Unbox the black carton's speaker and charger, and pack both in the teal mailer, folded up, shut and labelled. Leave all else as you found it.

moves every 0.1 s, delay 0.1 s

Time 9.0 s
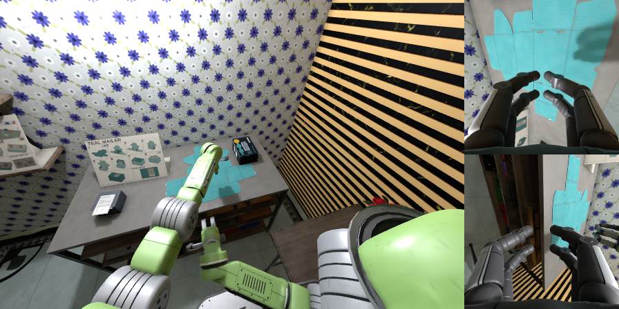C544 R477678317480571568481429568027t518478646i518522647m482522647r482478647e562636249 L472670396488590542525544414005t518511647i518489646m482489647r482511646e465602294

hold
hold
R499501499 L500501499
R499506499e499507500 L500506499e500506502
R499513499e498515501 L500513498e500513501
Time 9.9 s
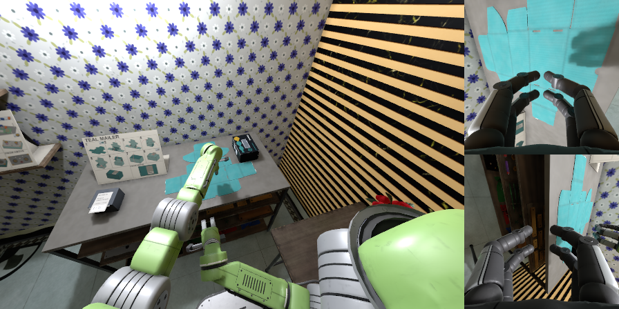C544 R477679316480571568481429568027t518478646i518522647m482522647r482478647e562637249 L472671395488590542525544414005t518511647i518489646m482489647r482511646e465603294

R499526499e499524500 L500525499e500524502
R500522499e499523500 L500522499e500523501
R500521499e499523500 L500521499e500522501
R500522499e499523500 L499520498e500522501
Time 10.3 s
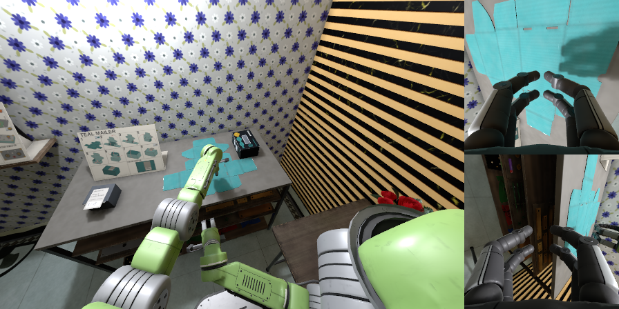C544 R477681316480571568481429568027t518478646i518522647m482522647r482478647e562637249 L472672395488590542525544414005t518511647i518489646m482489647r482511646e465603294

R499522499e499522500 L499521498e500522501
R500521499e499521500 L499521499e500521501
R500519498e500521500 L500519499e500520502
R500515499e499521500 L500514499e500520501
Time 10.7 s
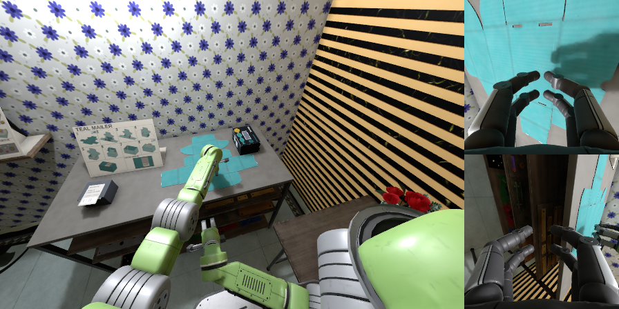C544 R477681316480571568481429568027t518478646i518522647m482522647r482478647e562637249 L472672395488590542525544414005t518511647i518489646m482489647r482511646e465603294

R500508499e499514500 L500507499e500513500
hold
hold
hold
